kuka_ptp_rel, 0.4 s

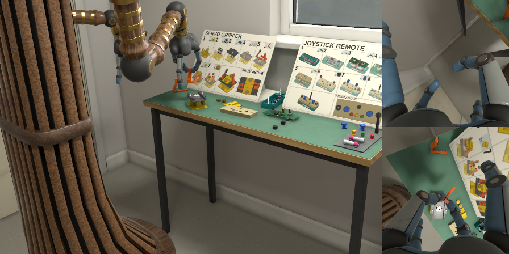R joints -54 11 24 102 -5 -90 93, 610 94 151, 34 17 -93, 44 -90 -1, 9, tips 0 -14 178, 116 0 177, 0 15 179, -116 0 177. L joints 94 54 -112 105 34 -58 123, 614 496 112, 46 6 -88, 12 -99 0, 49, tips 0 35 164, 146 0 158, 0 -34 164, -144 0 159. Torso joints 489. Base. Camera -637 -1315 629, 61 70 -37, 74 -67 -6

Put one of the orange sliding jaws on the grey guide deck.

R: PTP_REL {A1 7.57, A2 -5.63, A3 2.64, A4 5.32, A5 16.13, A6 -4.91, A7 -33.40}
R: GRIP(0.0)
L: PTP_REL {A1 -0.02, A2 0.01, A3 0.02, A4 -0.10, A5 0.09, A6 0.08, A7 -0.06}
L: GRIP(49.2)
